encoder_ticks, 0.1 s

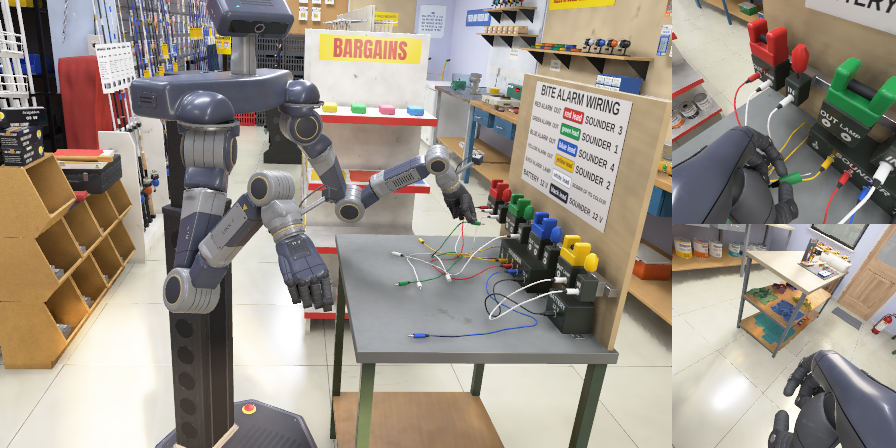R joints 67 28 -47 126 14 -104 43, 423 -344 184, 19 18 -97, 70 -71 0, 8, tips 17 30 106, 18 63 108, 7 44 74, -10 40 66, -21 39 60. L joints 45 38 -33 89 1 -92 92, 558 428 133, 50 -21 -84, 2 -97 25, 1, tips 18 -35 106, 20 -57 108, 6 -45 63, -10 -43 56, -22 -42 51. Torso joints 628. Base. Camera 792 -1163 661, -37 87 -33, 91 41 5
2810,2365,1508,3483,2206,860,2540,8,17,30,106,18,63,108,7,44,74,-10,40,66,-21,39,60,2561,2479,1676,3064,2056,996,3095,1,18,-35,106,20,-57,108,6,-45,63,-10,-43,56,-22,-42,51,628,0,0,2048

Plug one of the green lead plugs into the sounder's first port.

2809,2365,1508,3483,2206,860,2540,8,17,31,106,18,63,108,7,43,73,-10,40,66,-21,39,59,2525,2481,1690,2976,2008,1037,3197,0,19,-44,102,21,-48,103,6,-45,63,-10,-43,56,-21,-42,51,628,0,0,2048
